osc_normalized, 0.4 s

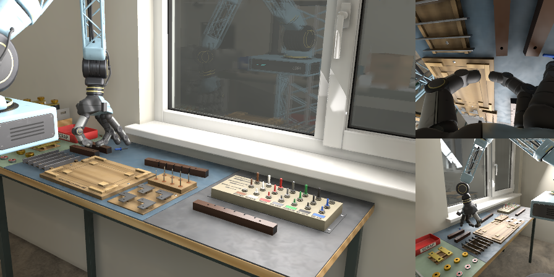R 547 187 57, -21 -13 -97, 97 -16 -19, 15, tips 0 -20 158, 30 124 157, 0 18 161, -30 124 157. Camera -449 -945 509, 80 53 -27, 55 -83 2

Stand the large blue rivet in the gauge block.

[0.100, 0.012, 0.043, 0.212, 0.035, 0.558, 0.80, 0.000, 0.000, 0.000, 0.000, 0.000, 0.000, 0.000, 0.000, 0.000, 0.000, 0.000, 0.000]
